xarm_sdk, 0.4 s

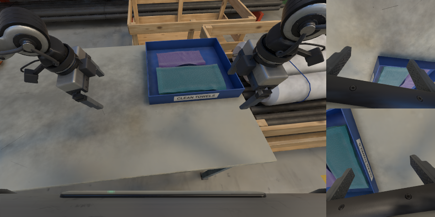R 379 -221 1032, 15 1 -99, -98 -9 -15, 110. L 397 202 1004, 20 -19 -96, 97 13 18, 110. Base. Head 0 57. Camera 110 0 1337, 54 0 -84, 0 -100 0
right.set_servo_cartesian([378.9, -220.6, 1031.9, -171.2, 0.0, -84.8])
right.set_gripper_position(850)
left.set_servo_cartesian([396.9, 202.2, 1004.4, 169.4, 12.3, 95.5])
left.set_gripper_position(849)
base.move(0.0, 0.0, 0.0)
head.move(-0.1, 57.3)

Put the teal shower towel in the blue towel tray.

right.set_servo_cartesian([365.1, -204.7, 1033.6, -171.7, 0.0, -84.9])
left.set_servo_cartesian([348.8, 224.1, 1031.0, 171.0, 1.0, 95.0])
left.set_gripper_position(850)
head.move(0.0, 57.3)
